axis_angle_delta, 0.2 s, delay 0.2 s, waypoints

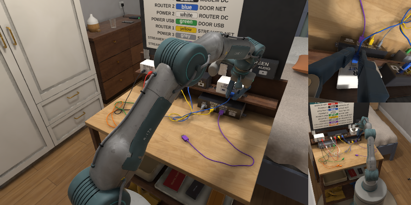R 691 -240 131, 23 17 -96, 14 97 21, 15. Base. Camera -169 -275 645, 74 37 -56, 41 -91 -5

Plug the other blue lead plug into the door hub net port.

position: 1.2 -0.2 0.1; rotation: -0.22 -0.97 0.00 0.2; gripper: 0.6
base: -0.1 0.0 0.0
